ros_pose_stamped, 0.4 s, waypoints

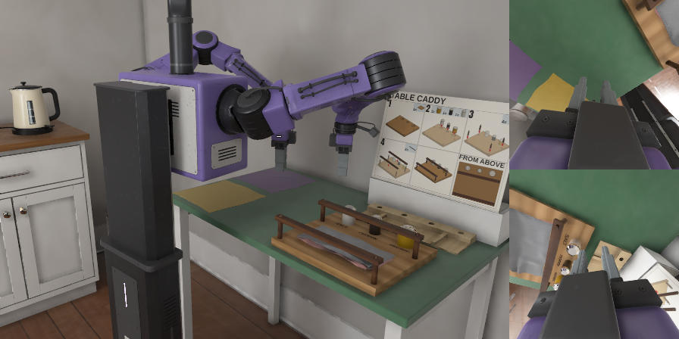R 463 -267 167, 0 0 -100, 89 46 0, 29. L 373 -91 167, 0 0 -100, -89 -46 0, 29. Base. Camera -709 -902 567, 73 62 -29, 65 -76 1
right_pose: {position: {x: 0.4632, y: -0.2665, z: 0.1672}, orientation: {x: 0.520, y: 0.854, z: 0.001, w: 0.001}}
right_gripper: {position: 0.0290}
left_pose: {position: {x: 0.3733, y: -0.0911, z: 0.1669}, orientation: {x: 0.854, y: -0.521, z: 0.001, w: 0.000}}
left_gripper: {position: 0.0290}
base: {forward: 0.0000, left: 0.0000, turn_left: 0.000}

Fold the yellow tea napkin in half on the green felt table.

right_pose: {position: {x: 0.4586, y: -0.2536, z: 0.1631}, orientation: {x: 0.532, y: 0.847, z: 0.001, w: 0.001}}
right_gripper: {position: 0.0380}
left_pose: {position: {x: 0.3732, y: -0.0759, z: 0.1627}, orientation: {x: 0.846, y: -0.533, z: 0.001, w: 0.000}}
left_gripper: {position: 0.0380}
base: {forward: 0.0000, left: 0.0000, turn_left: -0.001}
